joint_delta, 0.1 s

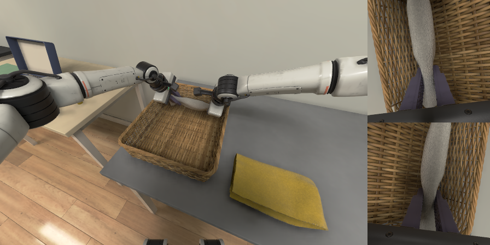R joints 103 25 -120 90 -118 53 8, 647 -130 824, 61 0 -79, 76 -29 58, 20. L joints 89 16 -102 58 -85 43 -73, 706 25 824, 46 -39 -80, -76 29 -58, 19. Torso joints 264. Base. Head 0 46. Camera 151 0 1235, 70 0 -72, 0 -100 0

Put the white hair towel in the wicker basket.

R497497498500489502507497 L497500498501495492502498 B500500500
